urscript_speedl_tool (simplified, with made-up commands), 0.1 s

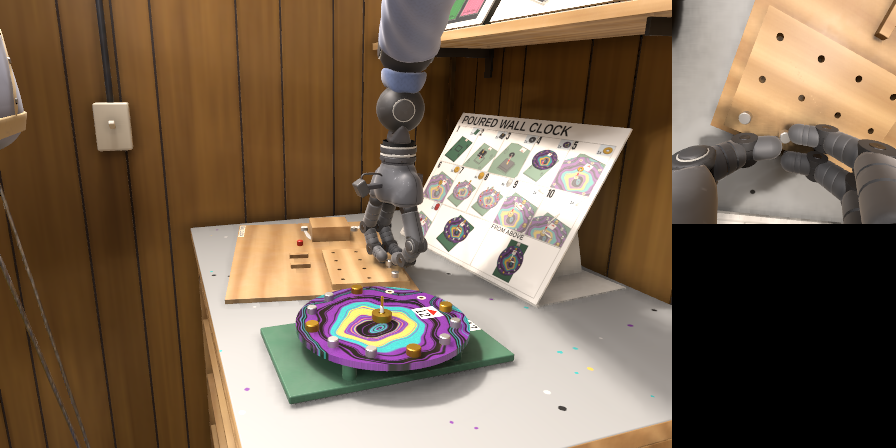R 100 309 869, -1 100 3, -48 -3 88, 2, tips 0 -14 159, 15 14 161, -15 8 159. Camera 337, 0 27 96, 100 0 0

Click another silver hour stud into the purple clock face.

speedl(in_tool([0.041, -0.056, -0.092, 0.00, 0.00, 0.00]), a=5)
rq_move(255)
set_thumb([0.000, 0.000, 0.000])
set_index([0.000, 0.000, 0.000])
set_middle([0.000, 0.000, 0.000])
